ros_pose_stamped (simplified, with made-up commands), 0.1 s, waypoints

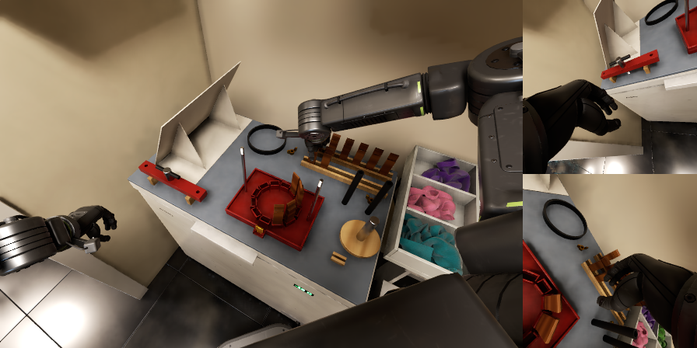R 534 -301 210, -16 -11 -98, 85 -52 -8, 27, tips 13 20 105, 20 59 105, 5 59 106, -8 34 55, -18 33 50. L 452 260 193, 0 0 -100, -98 18 0, 14, tips 12 -26 104, 20 -53 105, 6 -53 106, -9 -33 56, -18 -33 50. Base. Head -17 52. Camera 126 -21 721, 58 -18 -79, -29 -96 0
right_pose: {position: {x: 0.5338, y: -0.3006, z: 0.2096}, orientation: {x: 0.867, y: 0.489, z: -0.098, w: 0.008}}
right_gripper: {position: 0.0267}
right_thumb: {thumb_x: 0.0127, thumb_y: 0.0198, thumb_z: 0.1047}
right_index: {index_x: 0.0200, index_y: 0.0588, index_z: 0.1052}
right_middle: {middle_x: 0.0054, middle_y: 0.0595, middle_z: 0.1056}
right_ring: {ring_x: -0.0082, ring_y: 0.0336, ring_z: 0.0552}
right_little: {little_x: -0.0180, little_y: 0.0332, little_z: 0.0502}
left_pose: {position: {x: 0.4524, y: 0.2604, z: 0.1929}, orientation: {x: -0.640, y: 0.768, z: -0.001, w: 0.000}}
left_gripper: {position: 0.0143}
left_thumb: {thumb_x: 0.0125, thumb_y: -0.0257, thumb_z: 0.1043}
left_index: {index_x: 0.0205, index_y: -0.0527, index_z: 0.1053}
left_middle: {middle_x: 0.0057, middle_y: -0.0526, middle_z: 0.1055}
left_ring: {ring_x: -0.0086, ring_y: -0.0335, ring_z: 0.0558}
left_little: {little_x: -0.0177, little_y: -0.0329, little_z: 0.0498}
base: {forward: 0.0000, left: 0.0000, turn_left: 0.000}
head: {pan: -0.290, tilt: 0.913}

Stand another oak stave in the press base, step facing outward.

right_pose: {position: {x: 0.5876, y: -0.3743, z: 0.2058}, orientation: {x: 0.889, y: 0.441, z: -0.112, w: 0.046}}
right_thumb: {thumb_x: 0.0128, thumb_y: 0.0197, thumb_z: 0.1047}
right_middle: {middle_x: 0.0054, middle_y: 0.0598, middle_z: 0.1055}
right_ring: {ring_x: -0.0082, ring_y: 0.0335, ring_z: 0.0552}
right_little: {little_x: -0.0177, little_y: 0.0332, little_z: 0.0499}
left_pose: {position: {x: 0.4522, y: 0.2609, z: 0.1927}, orientation: {x: -0.640, y: 0.768, z: -0.001, w: 0.001}}
left_gripper: {position: 0.0155}
left_thumb: {thumb_x: 0.0121, thumb_y: -0.0249, thumb_z: 0.1048}
left_middle: {middle_x: 0.0058, middle_y: -0.0525, middle_z: 0.1055}
left_ring: {ring_x: -0.0087, ring_y: -0.0334, ring_z: 0.0558}
left_little: {little_x: -0.0182, little_y: -0.0330, little_z: 0.0490}
base: {forward: -0.0001, left: 0.0000, turn_left: 0.000}
head: {pan: -0.288, tilt: 0.913}
